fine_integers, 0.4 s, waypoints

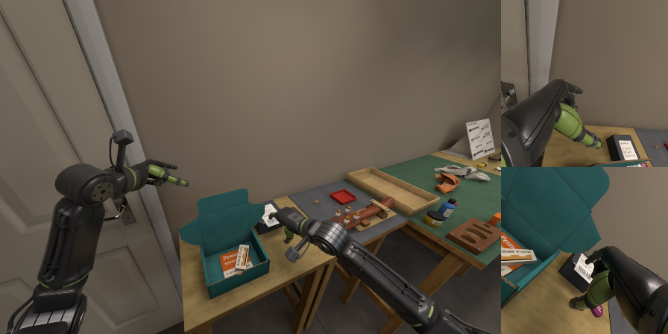R 550 -21 963, 36 21 -91, 67 62 41, 55, tips 15 -1 124, 15 95 126, 6 44 74, -10 41 65, -21 39 59. L 518 302 1180, 59 -60 -53, -71 -70 0, 71, tips 15 12 123, 16 -105 124, 6 -44 74, -10 -40 66, -22 -39 60. Base. Camera 113 15 1448, 87 13 -48, 15 -99 0
54957,-2147,96322,11597,26001,5093,5529,1517,-116,12436,1479,9466,12551,616,4362,7382,-990,4061,6539,-2132,3873,5902,51788,30156,117985,22752,-9552,12532,7144,1507,1197,12281,1565,-10520,12393,637,-4374,7401,-992,-4026,6621,-2158,-3869,5975,0,0,0

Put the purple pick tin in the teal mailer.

61130,-7297,94604,19090,23913,7345,5525,1525,-105,12439,1496,9502,12528,618,4327,7370,-990,4067,6649,-2050,3879,5895,51806,30134,117982,22760,-9550,12529,7165,1499,1223,12358,1569,-10540,12387,638,-4358,7342,-994,-4030,6620,-2136,-3864,5980,6,6,-1
